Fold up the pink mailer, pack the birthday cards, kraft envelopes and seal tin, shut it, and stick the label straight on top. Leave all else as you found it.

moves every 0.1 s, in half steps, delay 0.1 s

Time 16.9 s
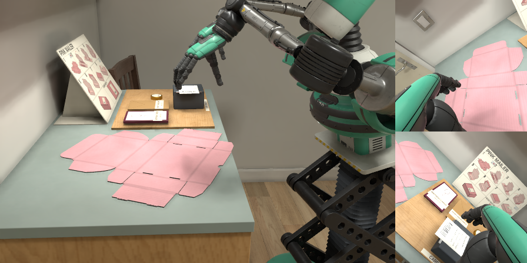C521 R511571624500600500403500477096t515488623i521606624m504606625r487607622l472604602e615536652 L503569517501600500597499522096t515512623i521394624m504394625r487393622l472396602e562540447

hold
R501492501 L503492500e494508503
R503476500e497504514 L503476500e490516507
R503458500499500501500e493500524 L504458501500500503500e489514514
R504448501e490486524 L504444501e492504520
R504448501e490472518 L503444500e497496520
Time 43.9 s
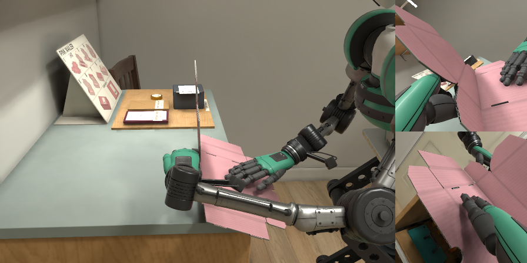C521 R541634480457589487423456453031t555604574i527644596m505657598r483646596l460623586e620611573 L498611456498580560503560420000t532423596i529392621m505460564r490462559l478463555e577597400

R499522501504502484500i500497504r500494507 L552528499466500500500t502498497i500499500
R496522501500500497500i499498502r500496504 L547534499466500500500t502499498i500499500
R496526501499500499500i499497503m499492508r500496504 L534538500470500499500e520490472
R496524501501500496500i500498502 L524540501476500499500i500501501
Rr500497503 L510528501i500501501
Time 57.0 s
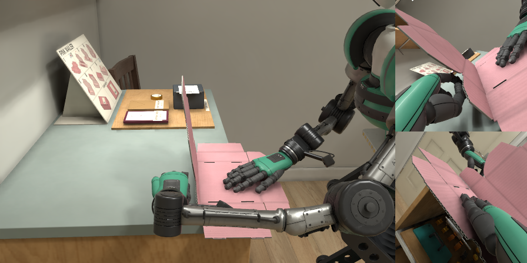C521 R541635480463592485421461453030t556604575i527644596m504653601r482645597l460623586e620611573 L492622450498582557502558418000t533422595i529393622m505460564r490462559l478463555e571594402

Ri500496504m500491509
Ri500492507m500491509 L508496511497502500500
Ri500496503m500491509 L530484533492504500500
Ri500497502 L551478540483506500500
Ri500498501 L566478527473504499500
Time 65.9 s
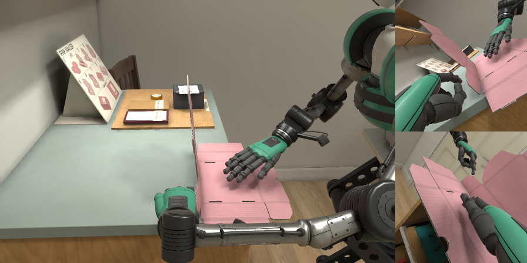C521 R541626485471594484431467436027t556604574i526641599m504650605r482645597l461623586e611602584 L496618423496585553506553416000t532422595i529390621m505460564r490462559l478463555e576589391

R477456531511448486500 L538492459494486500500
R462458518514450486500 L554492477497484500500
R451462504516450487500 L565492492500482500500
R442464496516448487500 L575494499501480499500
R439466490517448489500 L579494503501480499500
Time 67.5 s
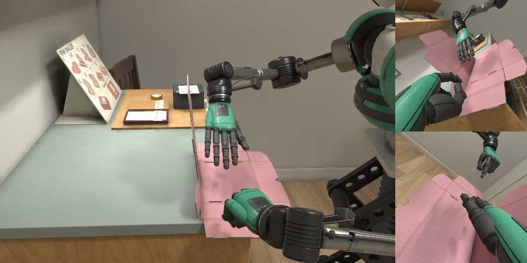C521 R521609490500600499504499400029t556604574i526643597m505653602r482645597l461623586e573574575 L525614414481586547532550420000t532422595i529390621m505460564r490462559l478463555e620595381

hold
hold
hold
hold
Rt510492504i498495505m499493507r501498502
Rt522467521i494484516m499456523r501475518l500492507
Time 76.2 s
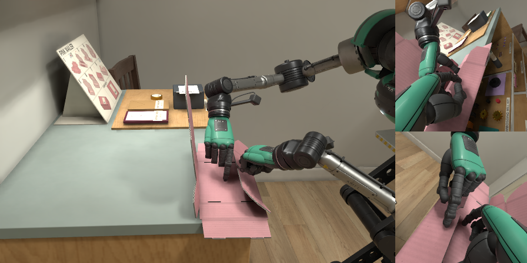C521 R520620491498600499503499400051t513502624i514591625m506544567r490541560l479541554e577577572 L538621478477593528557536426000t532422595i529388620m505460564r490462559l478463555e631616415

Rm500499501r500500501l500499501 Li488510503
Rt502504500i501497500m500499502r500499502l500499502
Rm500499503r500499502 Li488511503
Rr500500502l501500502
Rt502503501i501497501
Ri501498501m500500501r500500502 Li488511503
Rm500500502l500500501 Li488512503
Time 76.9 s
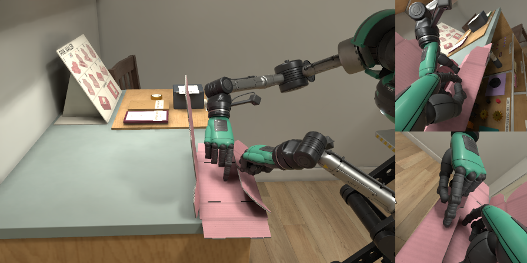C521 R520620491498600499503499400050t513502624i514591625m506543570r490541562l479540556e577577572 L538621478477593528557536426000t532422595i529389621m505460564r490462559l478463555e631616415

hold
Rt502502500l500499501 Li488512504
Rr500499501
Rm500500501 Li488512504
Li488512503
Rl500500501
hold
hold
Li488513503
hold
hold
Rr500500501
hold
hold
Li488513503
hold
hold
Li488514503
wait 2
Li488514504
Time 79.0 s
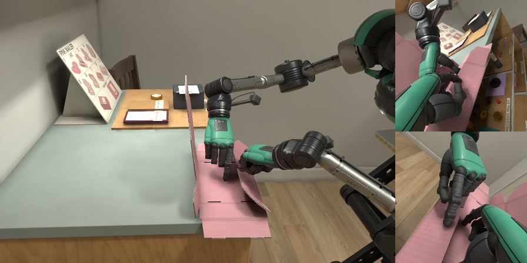C521 R520620491498600499503499400050t513502624i514591625m506543572r490540565l478539559e577577572 L538621478477593528557536426000t532422595i529390621m505460564r490462559l478463555e631616415

hold
hold
hold
hold
hold
hold
Li488515504
hold
hold
hold
hold
hold
hold
hold
Li489515503
hold
hold
hold
hold
hold
hold
hold
hold
hold
hold
hold
hold
hold
hold
hold
Li488515504
hold
hold
hold
hold
hold
hold
hold
hold
hold
Li489515504
hold
hold
hold
hold
hold
Li489515503
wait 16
Li489515504
hold
hold
L500494477496504496500
L517468460497514497500
L538452445499516496500i492512503
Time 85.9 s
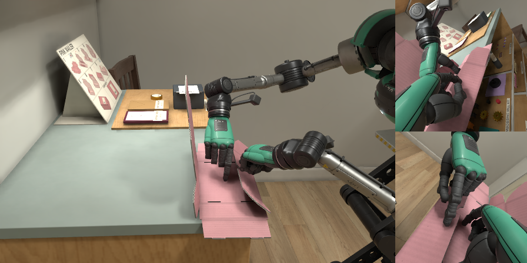C521 R520620491498600499503499400050t513502624i514591625m506543572r490540565l478539559e577577572 L538621478477593528557536426000t532422595i528390621m505460564r490462559l478463555e631616414

L555450436499514496500i496508501
L552452425499514496500i501496499e521486451
L534458410496516496500i502498500e509482452
L500470401496520496500i506489498
L468478397496520496500i506491498
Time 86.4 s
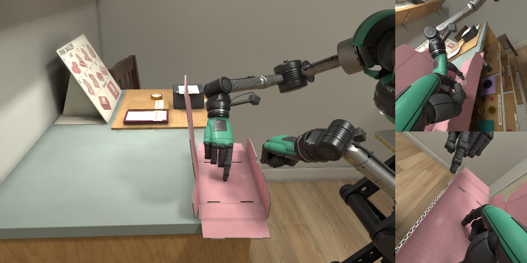C521 R520620491499600499503499400050t514502624i514591625m506543572r490540565l478539559e577577572 L549608460482594529546534418000t532422595i519401625m505460564r490462559l478463555e634612401

L451484394494522494500i507493497
L448484394493522496500i506496498
L446486395494520497500
L449486401494518497500e441462472
L466492438496512499500
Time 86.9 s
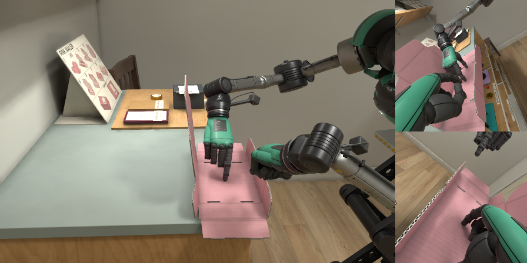C521 R520620491499600499503499400050t514502624i515591625m506543572r490540565l478539559e577577572 L540603433490596528531530410000t532422595i529391621m505460564r490462559l478463555e620603390

L484498476
hold
hold
hold
hold
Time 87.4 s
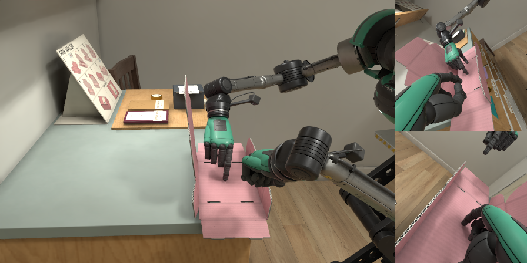C521 R520620491499600499503499400050t514502624i515591625m506543572r490540565l478539559e577577572 L536601425492596527526528408000t532422595i529391621m505460564r490462559l478463555e615600388

L496504501
L493506501
hold
hold
hold
L455514480
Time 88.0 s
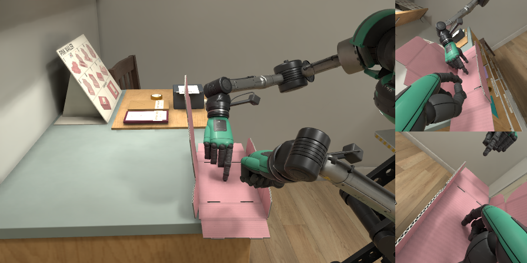C521 R520620491499600499503499400050t514502624i515591625m506543572r490540565l478539559e577577572 L535602425492596527526528408000t532422595i529391621m505460564r490462559l478463555e615600388

L412526460499498499500
L390532449
L390532452499496499500
L393540463497496500500
L398548483497494500500
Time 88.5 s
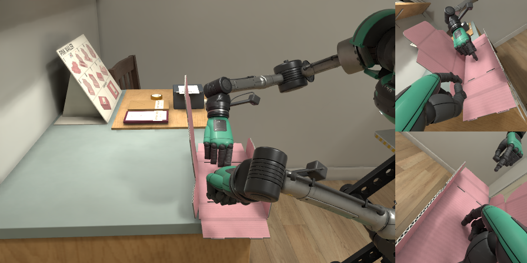C521 R520620491499600499503499400050t514502624i515591625m506543572r490540565l478539559e577577572 L519607417493596526527527408000t532422595i529390621m505460564r490462559l478463555e601593389

L408558510499494501500
L421558534499494501500
L453546561
L486528574
L525512554499498501500
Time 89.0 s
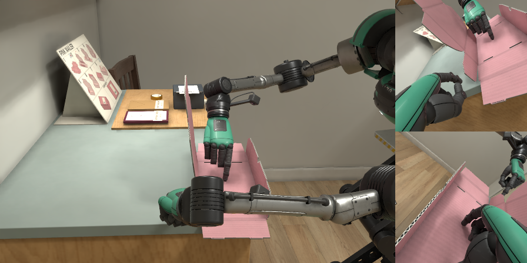C521 R520620491499600499503499400050t515502624i515591625m506543572r490540565l478539559e577576572 L497620420493597525531526409000t532422595i529390621m505460564r490462559l478463555e585585399

L554502523
L568496509500494500500
L566496516500492500500
L561496533500488500500
L554500545501482499500
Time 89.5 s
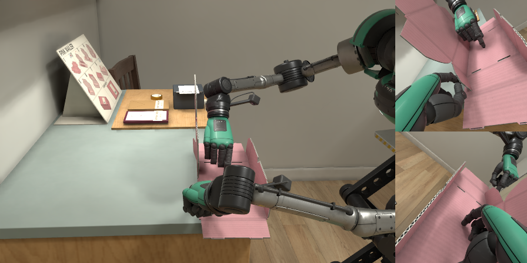C521 R520620491499600499503499400050t514501624i515591625m506543572r490540565l478539559e577577572 L509620428490597524535526410000t532422595i528391621m505460564r490462559l478463555e599597396

L544506558501474499500
L534510565501468499500
L520514571500462500500i501498499
L507516572500458500500
L493514566501456501500e527532550
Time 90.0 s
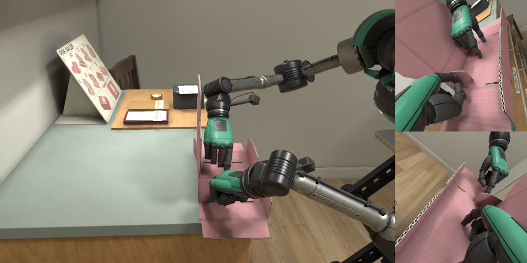C521 R520620491499600499503499400050t514502624i515591625m506543572r490540565l478539559e577577572 L520621442485597521556525421000t532422595i528391622m505460564r490462559l478463555e616607398

L484510555503460500500e516526552
L486506534500474500500i501499500
hold
L496504501
hold
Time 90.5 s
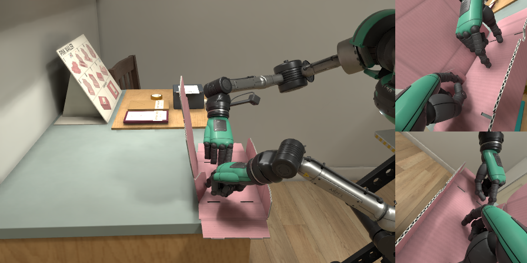C521 R520620491499600499503499400050t514502624i515591625m506543572r490540565l478539559e577577572 L519623454479597516575526439000t532422595i529390621m505460564r490462559l478463555e620612408

hold
Li499500500
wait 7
Li499500500
hold
L497500494501504499500
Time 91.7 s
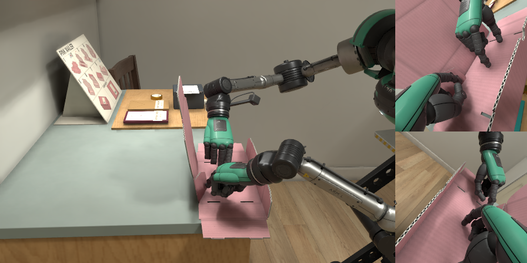C521 R520620491499600499503499400050t514502624i515591625m506543572r490540565l478539559e577577572 L519623454479597516575526439000t532422595i529390621m505460564r490462559l478463555e620612407

L501486470501522499500
L504468442499542499500
L497450429499550499500
L489440432500546500500
L492434438501538499500i501500500
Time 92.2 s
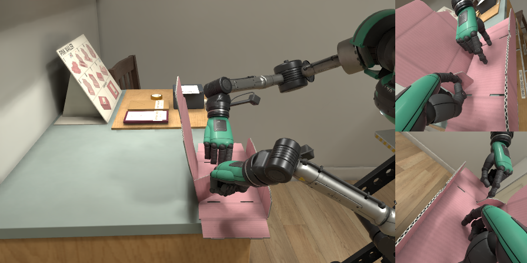C521 R520620491499600499503499400050t514502624i515591625m506543572r490540565l478539559e577577572 L519616443485597521556526421000t532422595i528390621m505460564r490462559l478463555e615607399

L509436443501530499500
L547458445500528500500
L582488443499532499500
L596522441499538499500e557504469
L592544442500544497500
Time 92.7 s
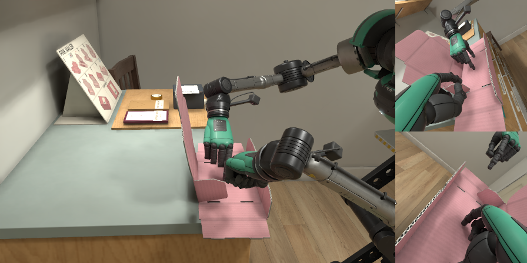C521 R520620491499600499503499400050t514502624i515591625m506543572r490540565l478539559e577577572 L531605428491597524531526408000t532422595i529390621m505460564r490462559l478463555e612600389

L578566465500540497500
L559576494500530497500
L520564528500518497500
L480540545500510497500
L446516534499504499500
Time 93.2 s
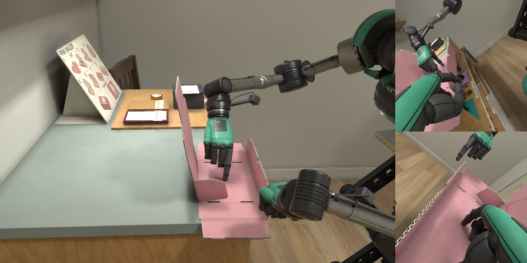C521 R520620491499600499503499400050t514502624i514591625m506543572r490540565l478539559e577577572 L545620425498596527506527404000t532422595i529390621m505460564r490462559l478463555e623602387

L429502514499502499500
L425496516
L432498531500502500500i499500500
L445504549500502500500
L460508562500500497500
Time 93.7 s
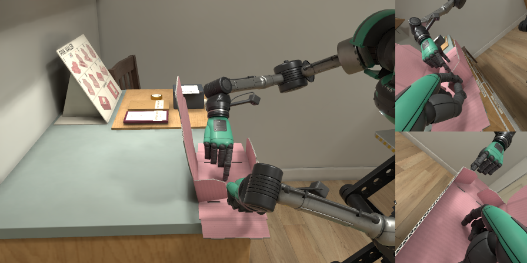C521 R520620491499600499503499400050t514502624i515591625m506543572r490540565l478539559e577577572 L530620433499597526503526404000t532422595i530391622m505460564r490462559l478463555e608600392

L483514571500500492500
L503518571500500486500i499499499
L520516562500502483500
L528512548500502486500
L520508525500500492500i500499500
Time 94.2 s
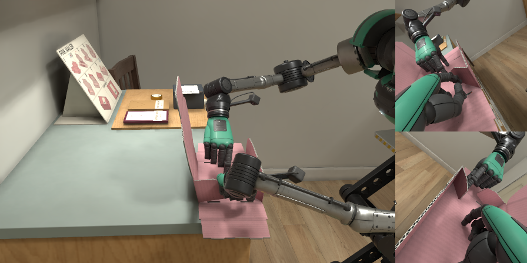C521 R520620491499600499503499400050t514502624i515591625m506543572r490540565l478539559e577577572 L530623449509596526504526403000t532422595i528391621m505460564r490462559l478463555e601601400

hold
hold
L497502500i501499500
hold
hold
hold
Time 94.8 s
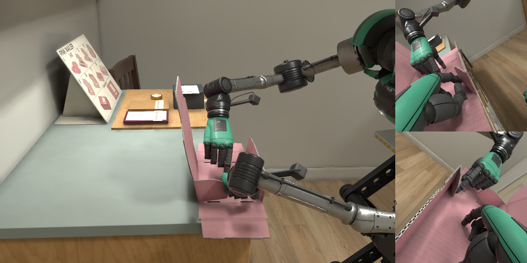C521 R520620491499600499503499400050t514502624i515591625m506543572r490540565l478539559e577577572 L532624451511596526505526403000t532422595i528390621m505460564r490462559l478463555e603602401

Li501499500
hold
hold
Li501498499
hold
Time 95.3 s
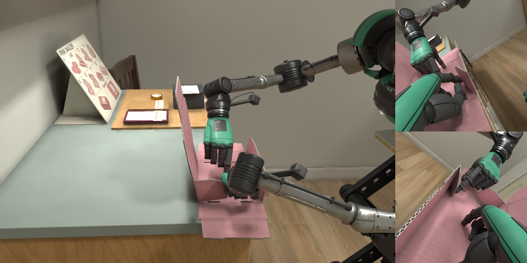C521 R520620491499600499503499400050t514502624i515591625m506543572r490540565l478539559e577577572 L532624451511596526505526403000t532422595i529389622m505460564r490462559l478463555e603602401

hold
hold
Li501500499
hold
Li500502500
hold
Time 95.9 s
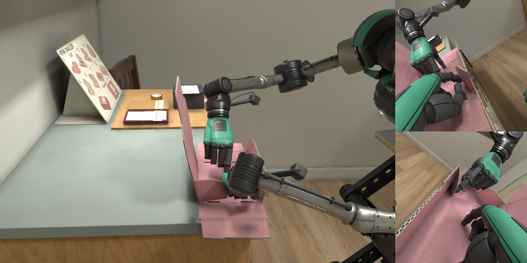C521 R520620491499600499503499400050t514502624i515591625m506543572r490540565l478539559e577577572 L532624451511596526505526403000t532422595i529388620m505460564r490462559l478463555e603602401

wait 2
Li500501501
hold
Li500502501
Li500501501
hold
L494498497
L482486479500500506500
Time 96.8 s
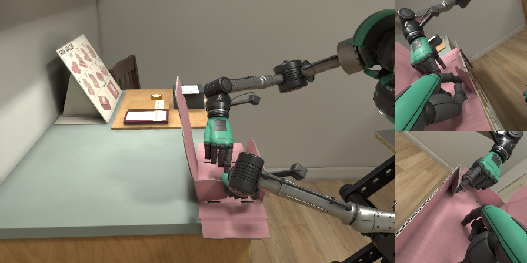C521 R520620491499600499503499400050t514502624i515591625m506543572r490540565l478539559e577577572 L532624451511596526505526403000t532422595i529391622m505460564r490462559l478463555e603602401

L469470458500500511500i501499499
L470456448500498514500
L482448448500498514500i500499499
L497442452500498511500
L510442453503494508500
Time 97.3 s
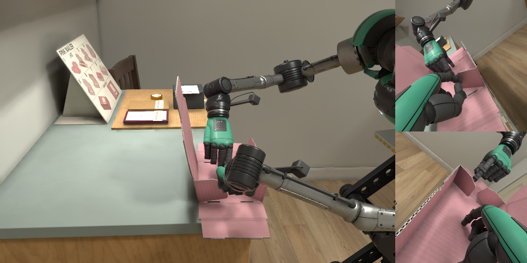C521 R520620491499600499503499400050t514502624i515591625m506543572r490540565l478539559e577577572 L527615442502596526504526404000t532422595i529390621m505460564r490462559l478463555e601599397

L531464452510480510500
L550490448517466511500e605540477
L559508443521458513500e632550493
L561512445523456514500
L559516446523456514500
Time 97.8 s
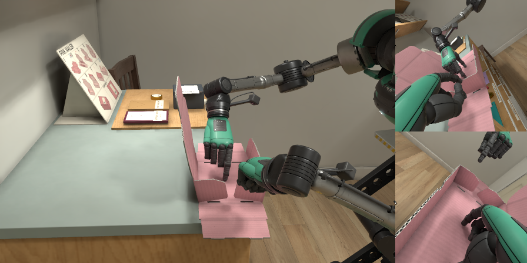C521 R520620491499600499503499400050t514502624i515591625m506543572r490540565l478539559e577577572 L536607429486593534521537409000t532422595i529390621m505460564r490462559l478463555e619604391

L555516451521458513500
L534512469514472508500
hold
hold
L494502500
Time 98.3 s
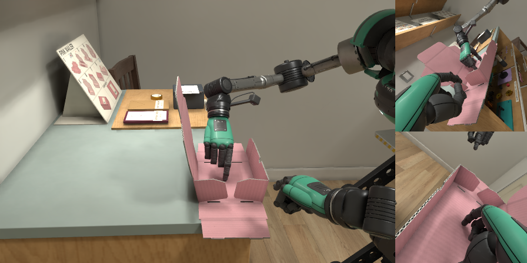C521 R520620491499600499503499400050t514502624i514591625m506543572r490540565l478539559e577577572 L546609419466585540540552425000t532422595i529390621m505460564r490462559l478463555e644610398

L489502500
L449498503497504494500
L407494506496506487500
L381490506496508484500
L378494508496508484500
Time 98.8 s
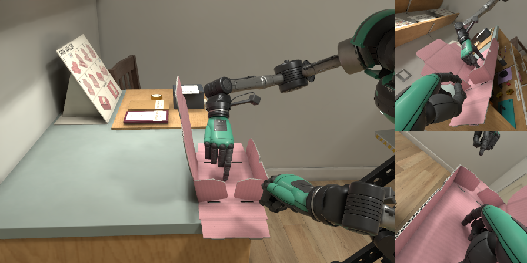C521 R520620491499600499503499400050t514502624i514591625m506543572r490540565l478539559e577577572 L538609420471587540540549423000t532422595i529390621m505460564r490462559l478463555e633609394

L381504517499506484500
L385518527500504483500
L388534535503504480500
L398542542504504482500
L424548554507500484500
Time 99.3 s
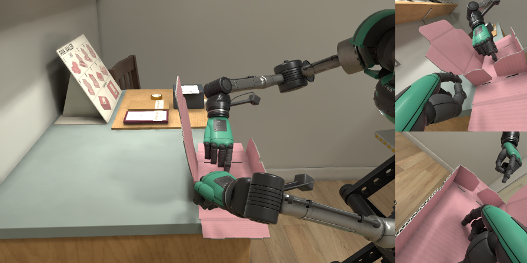C521 R520620491499600499503499400050t514502624i515591625m506543572r490540565l478539559e577577572 L512611424485590541542543420000t532422595i529390621m505460564r490462559l478463555e602598395

L452550562508496489500
L483548568507494493500
L507538566507494499500
L527520550
L531500523
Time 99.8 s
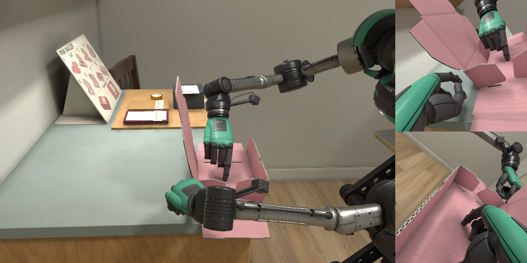C521 R520620491499600499503499400050t515502624i515591625m506543572r490540565l478539559e577577572 L500622440495588547548543424000t532422595i529390621m505460564r490462559l478463555e593597405

L507486482499498501500
L484478450494500503500i501499500
L496466428492500508500
L528456424490500513500
L568452435494498517500
